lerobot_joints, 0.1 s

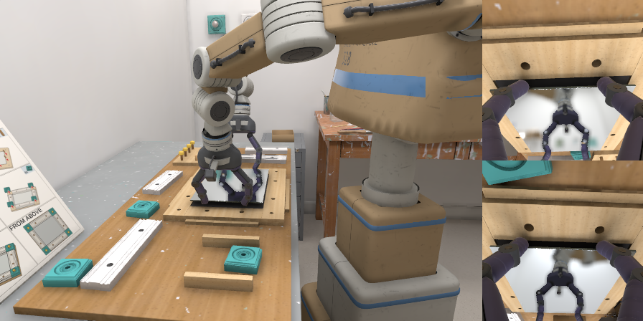R joints 92 54 -118 119 -49 -9 -13, 328 -257 52, 8 27 -96, -96 29 0, 76, tips 0 -46 146, 0 46 147. L joints 87 -5 -109 64 -58 14 -34, 400 -20 54, -8 -27 -96, 96 -29 0, 76, tips 0 47 146, 0 -46 147. Torso joints 526. Base. Camera 465 691 374, -14 -94 -30, -99 16 -3
{"right_j1.pos": 92.4, "right_j2.pos": 53.6, "right_j3.pos": -118.0, "right_j4.pos": 119.5, "right_j5.pos": -49.3, "right_j6.pos": -8.8, "right_j7.pos": -12.8, "right_grip.pos": 60, "right_thumb_x.pos": 0.0, "right_thumb_y.pos": -46.3, "right_thumb_z.pos": 146.2, "right_index_x.pos": 0.0, "right_index_y.pos": 45.8, "right_index_z.pos": 146.8, "left_j1.pos": 86.8, "left_j2.pos": -5.4, "left_j3.pos": -108.8, "left_j4.pos": 63.5, "left_j5.pos": -57.9, "left_j6.pos": 13.8, "left_j7.pos": -34.4, "left_grip.pos": 60, "left_thumb_x.pos": 0.0, "left_thumb_y.pos": 46.7, "left_thumb_z.pos": 146.1, "left_index_x.pos": 0.0, "left_index_y.pos": -45.9, "left_index_z.pos": 146.5, "t1.pos": 526.1, "forward.pos": 0.0, "left.pos": 0.0, "turn_left.pos": 0.0}

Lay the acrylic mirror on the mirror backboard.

{"right_j1.pos": 91.7, "right_j2.pos": 53.0, "right_j3.pos": -117.9, "right_j4.pos": 118.8, "right_j5.pos": -48.4, "right_j6.pos": -9.1, "right_j7.pos": -13.1, "right_grip.pos": 59, "right_thumb_x.pos": 0.0, "right_thumb_y.pos": -46.4, "right_thumb_z.pos": 146.4, "right_index_x.pos": 0.0, "right_index_y.pos": 44.9, "right_index_z.pos": 146.9, "left_j1.pos": 86.3, "left_j2.pos": -5.5, "left_j3.pos": -108.7, "left_j4.pos": 63.5, "left_j5.pos": -57.3, "left_j6.pos": 13.6, "left_j7.pos": -34.5, "left_grip.pos": 60, "left_thumb_x.pos": 0.0, "left_thumb_y.pos": 46.3, "left_thumb_z.pos": 145.5, "left_index_x.pos": 0.0, "left_index_y.pos": -45.3, "left_index_z.pos": 146.6, "t1.pos": 526.1, "forward.pos": 0.0, "left.pos": 0.0, "turn_left.pos": 0.0}
